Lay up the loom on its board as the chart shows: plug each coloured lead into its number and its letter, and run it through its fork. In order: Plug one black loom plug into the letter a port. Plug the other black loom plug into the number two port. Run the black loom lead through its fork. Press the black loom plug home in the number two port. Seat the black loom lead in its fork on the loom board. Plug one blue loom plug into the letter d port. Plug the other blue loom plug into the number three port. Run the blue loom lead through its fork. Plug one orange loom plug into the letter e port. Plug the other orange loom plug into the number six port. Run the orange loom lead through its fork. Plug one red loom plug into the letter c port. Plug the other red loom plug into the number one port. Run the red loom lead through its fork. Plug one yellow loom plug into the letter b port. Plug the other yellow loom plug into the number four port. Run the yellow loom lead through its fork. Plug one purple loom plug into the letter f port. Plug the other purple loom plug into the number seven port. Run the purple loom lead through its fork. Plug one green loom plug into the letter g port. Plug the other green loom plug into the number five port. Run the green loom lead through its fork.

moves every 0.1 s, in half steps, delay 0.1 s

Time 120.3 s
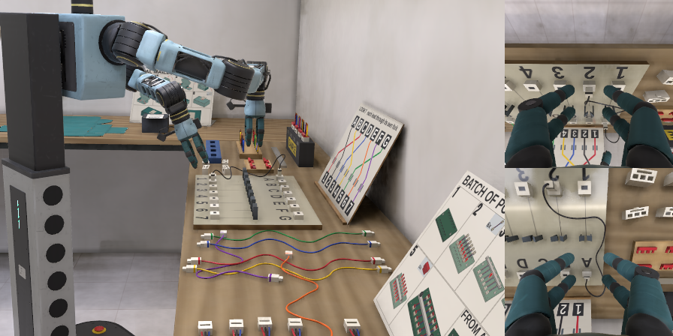C513 R503589720500600500492500600039t519472631i519528631m481528631r481472631e487533646 L460598698542591503493501600039t518528631i519473631m481472631r481528631e394543760

L453430497
L473460499
hold
hold
hold
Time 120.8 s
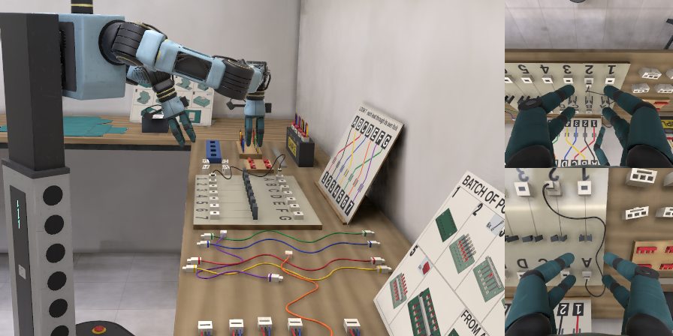C513 R503589720500600500492500600039t519472631i519528631m481528631r481472631e487533646 L451584698542591503493501600039t518528631i519473631m481472631r481528631e394539764

hold
R497514506500504506500t500505500i500495500m500494500r500506500
R497530511500510511500
R496558521501518523500t500505500i500495500m500494500r500506500
R496580530502524530500t500505500i500495500m500495500r500505500
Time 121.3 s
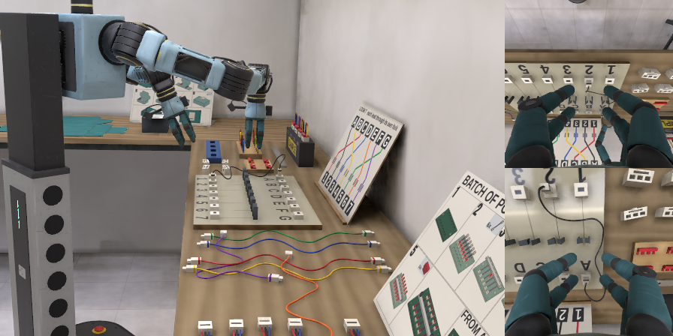C513 R502592722495600500495500600031t519477631i519524631m481523631r481477631e487534647 L451584698541591503492500600039t518528631i519473631m481472631r481528631e394539764

R494592536502526535500t500502500i500497499m500496499r500504499
R494592533501524531500t500508497i500487496m500486495r500514495
R489582523502516521500t500502500i500496499m500495499r500505499
R486570512500510511500t500506498i500490497m500490497r500510497
R486550506t500497502i500504502m500506502r500494502
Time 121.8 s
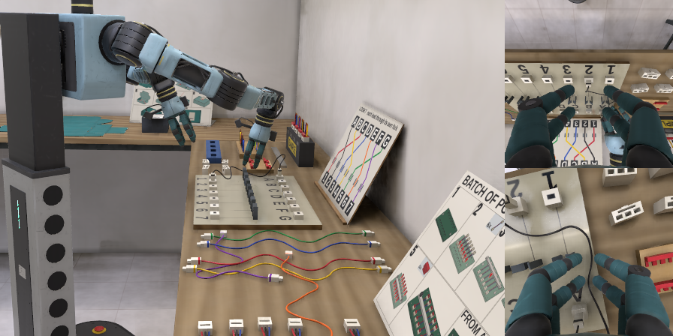C513 R501610728473596503512501599016t519483630i519515629m481513629r481487629e482542659 L451584698541591503492500600039t518528631i519473631m481472631r481528631e394539764

R489534503
R493520502
R496516499501500499500 L499502499
Rt500495502
Rt499494502
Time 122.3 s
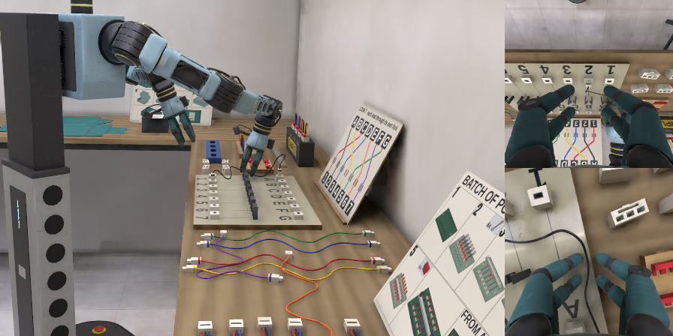C513 R499615730472596503513501599017t519485630i519519631m481518631r481482631e480544662 L451584698541591503492500600039t518528631i519473631m481472631r481528631e394539764

Rt499493502
Rt499492502
Rt500492502
Rt500491502
Rt500491502
Rt500490502
hold
Rt500490502
Rt500489502
R498508490503496500500
R487508488503484503500
R474510486504472507500t499489502
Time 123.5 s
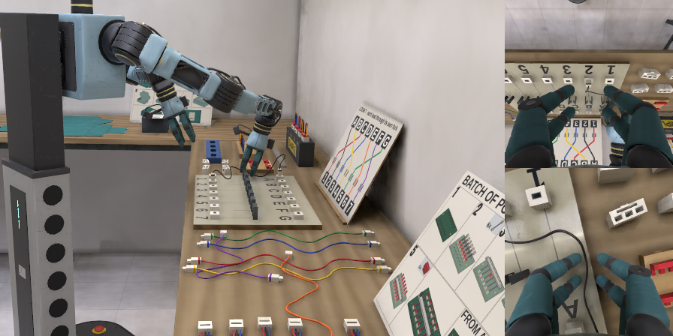C513 R499615730472596503513501599020t519483631i519519631m481519631r481481631e480544662 L451584698541591503492500600039t518528631i519473631m481472631r481528631e394539764

R474512484503474506500t499488502
Rt500487502
R496506493t500496500
Rt500506499r500495502
Rt500509499r500494503
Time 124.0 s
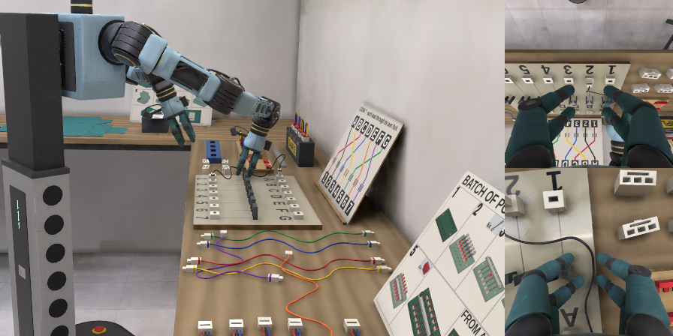C513 R496616728469595500500499600031t518472632i519519631m481519631r481485629e479545662 L451584697541591503493500600039t518528631i519473631m481472631r481528631e394539764

Rr500493503
Rr500493503
Rr500493503
Rr500492503
Rr500492503
Rr500491503
hold
Rr500490503
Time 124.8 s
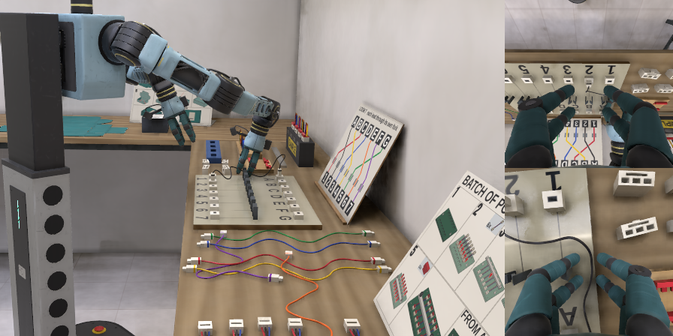C513 R496616729469595500499499600022t518480631i519519631m481519631r481483630e480545662 L451584698541591503492500600039t518528631i519473631m481472631r481528631e394539764

hold
Rr500489503
R497506500
Rr500488503
R497506500
Rr500489503
Rr500489503
Rt501501500
hold
R497508497t500510500i500493501m500493501r500499500
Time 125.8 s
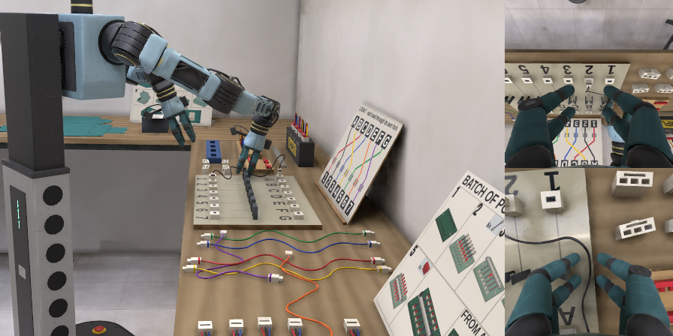C513 R496615729469595500499499600022t519481631i519519631m481519631r481481631e479545663 L451584698541591503492500600039t518528631i519473631m481472631r481528631e394539764

Rt500516497i500489497m500489497r500508500
Ri500488497m500488497r500512497
Ri500487496m500488496
hold
Ri500491497r500506498
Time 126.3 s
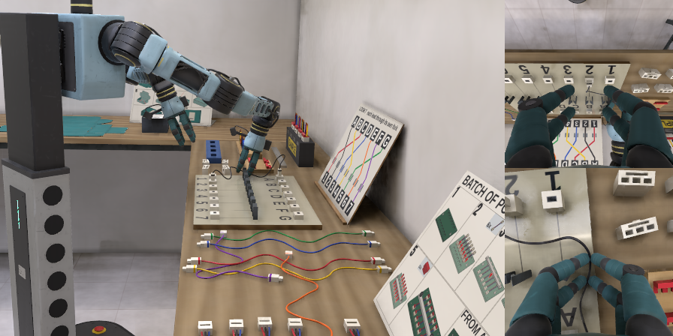C513 R496616729469595500500500600000t519494630i519510630m481506629r481489629e479545663 L451584698541591503493500600039t518528631i519473631m481472631r481528631e394539764

Rr500507498
Rr500508498
Rr500509497
hold
Rr500510497
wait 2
R499494501r500510496
R499480501r500511496
R497458503
R497440500e517474485
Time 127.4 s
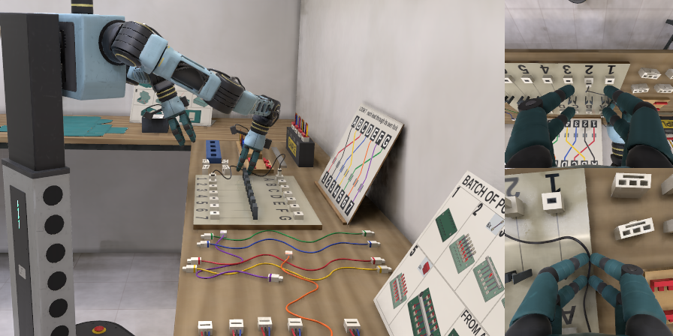C513 R496614729468595500500499600000t519493630i519509630m481507629r481490630e480545662 L451584698541591503492500600039t518528631i519473631m481472631r481528631e394539764

R498436490500498497500
R501442473500498492500
R500460448501496484500
R502478422501494476500
R502490405499492472500
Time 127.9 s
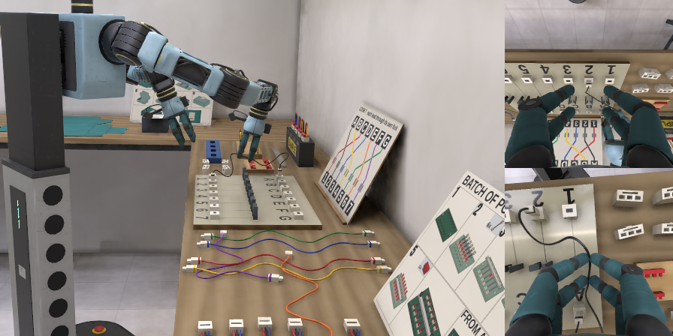C513 R496602724475597501498499600000t519493630i519509630m481507629r481491630e484540654 L451584698541591503493500600039t518528631i519473631m481472631r481528631e394538764

R502496400499492469500
R499502405499492472500
R499510417499494475500
R499516443498496484500
R501520467500498492500
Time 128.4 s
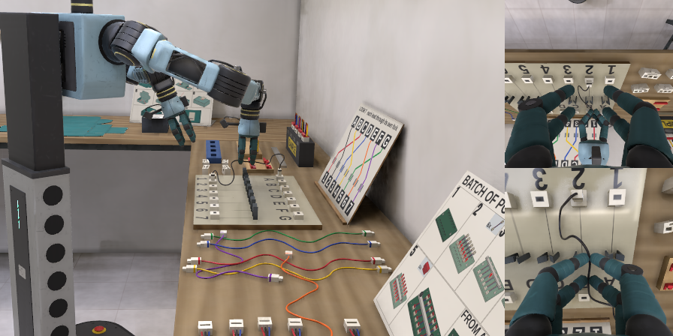C513 R497602704497600501493499600000t519493630i519509630m481507629r481491630e485536631 L451584698541591503493500600039t518528631i519473631m481472631r481528631e394538764

R498516487
R498508496499500499500
hold
hold
hold
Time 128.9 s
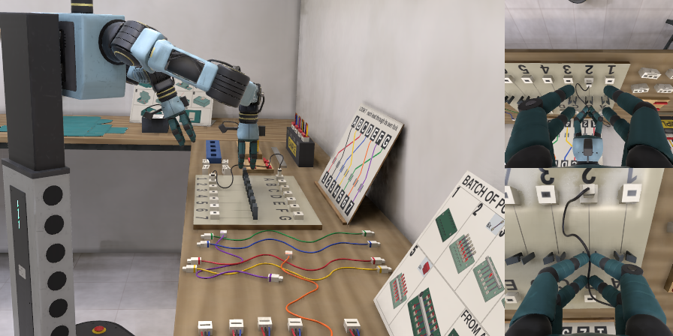C513 R498604701499600500492500600000t519493630i519509630m481507629r481491630e484536627 L451584698541591503492500600039t518528631i519473631m481472631r481528631e394538764

R499502499
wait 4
R497518500
R494538500
R493550502501498499500
R493552502
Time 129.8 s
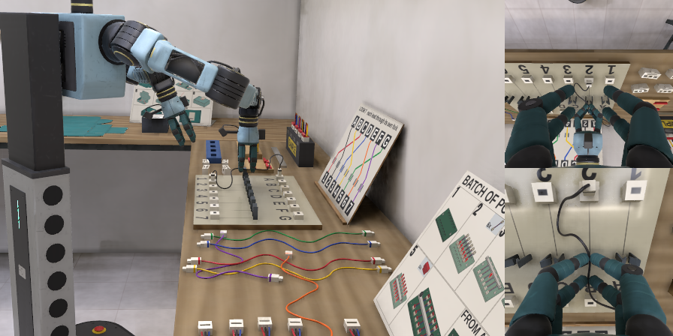C513 R498608701499600500492500600000t519493630i519509630m481507629r481491630e484537628 L451584698541591503492500600039t518528631i519473631m481472631r481528631e394538764

R496546502
R497538500
R498528496
R497518494
R497510492
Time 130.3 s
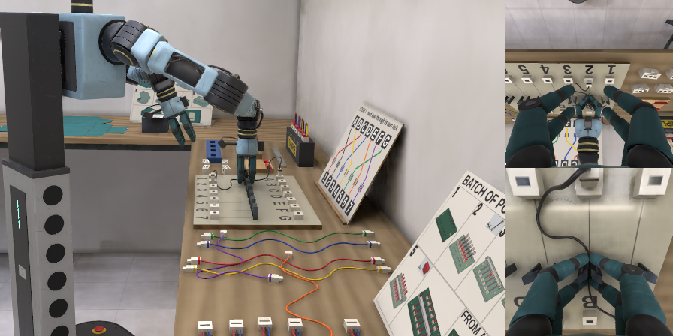C513 R497617701500600500491500600000t519493630i519509630m481507629r481491630e483540629 L451584698541591503492500600039t518528631i519473631m481472631r481528631e394538764

R498504493
R498502493
Ri500487494
hold
Rt500505499
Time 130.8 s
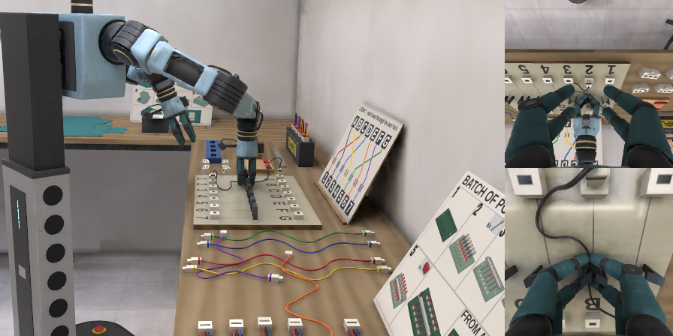C513 R497617700500600501491499600000t519493630i519509630m481507629r481491630e483540628 L451584698541591503492500600039t518528631i519473631m481472631r481528631e394538764

Rt499509497
Rt500494501i500508501m500510502r500492501
Rt500484501i500513501m500515502r500487501
Rt500482501i500514501m500517502r500486501
Rt500484501i500512501m500507501r500491501
Rt500490500i500508500m500501500r500495501
Rt500497499i500501499m500497499r500499500
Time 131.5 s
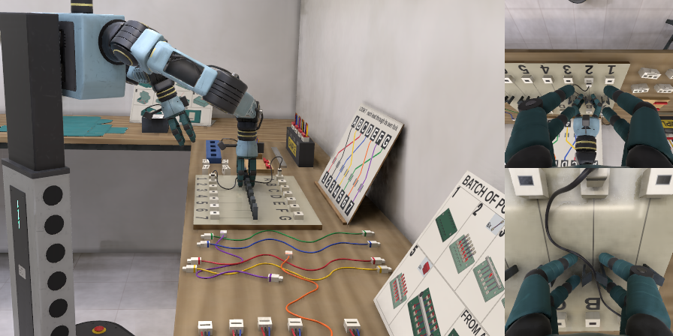C513 R497617700500600501491499600031t519476631i519523631m481522631r481479631e483540628 L451584698541591503492500600039t518528631i519473631m481472631r481528631e394538764

Rt500509498i500487496m500488496r500511497
Rt500520495i500473491m500476491r500524491
Rt500526490i500464482m500468482r500534482
Rt500519492i500474486m500476486r500525486
Rt500489505i500519508m500516506r500484506
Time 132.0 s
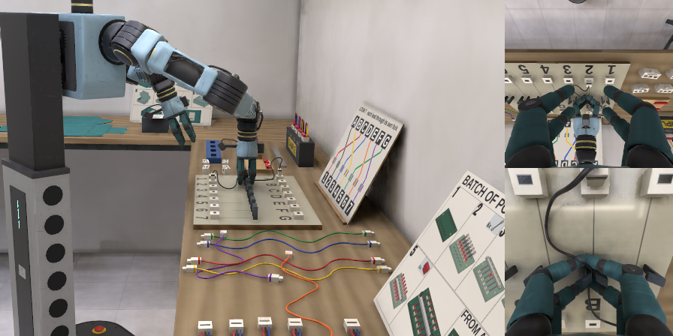C513 R497617700500600500491499600000t519491626i519502624m481506626r481494626e483540628 L451584698541591503492500600039t518528631i519473631m481472631r481528631e394538764

Ri500523508m500519506r500481506
Ri500526508m500521506r500479506
Ri500509502m500509502r500491502
Ri500499500r500496501
Rr500499501
